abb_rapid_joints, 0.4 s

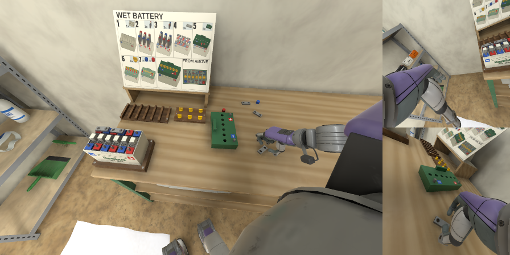R joints 82 116 -119 124 12 -6 60, 212 -432 873, 0 0 -100, 99 13 0, 15, tips 17 26 107, 17 68 108, 6 44 74, -10 40 66. L joints 3 54 49 134 69 -98 15, 331 398 1095, 0 0 -100, -100 0 0, 96, tips 15 12 123, 21 -106 124, 4 -106 125, -13 -107 122. Torso joints 487. Base. Head -27 53. Camera 121 -34 1370, 53 -28 -80, -46 -89 0
T_ROB_R: MoveAbsJ [82.2,116.2,-119.4,123.8,12.1,-6.3,59.6], vmax, fine, tool0;
T_ROB_R: g_MoveTo 15.2;
T_ROB_R: Set_thumb [17.1,25.7,106.6];
T_ROB_R: Set_index [17.2,68.1,108.2];
T_ROB_R: Set_middle [6.3,43.8,73.8];
T_ROB_R: Set_ring [-9.9,40.0,66.0];
T_ROB_L: MoveAbsJ [3.2,54.2,49.1,134.1,68.8,-98.3,14.5], vmax, fine, tool0;
T_ROB_L: g_MoveTo 96.0;
T_ROB_L: Set_thumb [15.1,12.0,123.1];
T_ROB_L: Set_index [21.1,-105.7,124.2];
T_ROB_L: Set_middle [4.0,-106.2,125.3];
T_ROB_L: Set_ring [-12.5,-106.9,121.5];
Set_torso [487.1];
Set_base [0.0,0.0,0.0];
Set_head [-27.5,53.4];

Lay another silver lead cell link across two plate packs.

T_ROB_R: MoveAbsJ [85.8,115.3,-123.2,122.4,11.0,-6.5,59.6], vmax, fine, tool0;
T_ROB_R: g_MoveTo 15.3;
T_ROB_R: Set_thumb [17.0,25.7,107.4];
T_ROB_R: Set_index [17.2,68.1,108.1];
T_ROB_R: Set_middle [6.3,43.8,73.9];
T_ROB_R: Set_ring [-9.9,40.1,65.5];
T_ROB_L: MoveAbsJ [3.3,54.2,49.0,134.1,68.8,-98.3,14.6], vmax, fine, tool0;
Set_base [0.1,0.1,0.0];
Set_head [-27.4,53.3];
